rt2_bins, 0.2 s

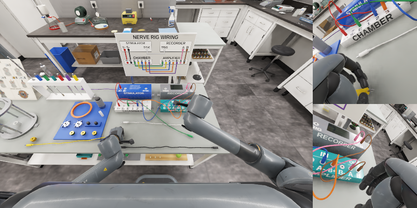R 464 -196 155, 0 0 -100, 87 -50 0, 27, tips 16 25 123, 25 69 125, 6 69 125, -13 40 67. L 371 211 9, 0 0 -100, -95 -30 0, 0, tips 16 -34 107, 25 -55 109, 6 -45 64, -13 -42 57. Base. Head 0 52. Camera 126 0 664, 62 0 -79, 0 -100 0

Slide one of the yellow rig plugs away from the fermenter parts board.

0 128 128 128 128 128 128 183 128 128 128 128 128 128 128 128 128 128 128 128 124 93 126 127 128 125 255 128 128 128 128 128 128 128 128 128 128 128 128 128 128 128 128 128
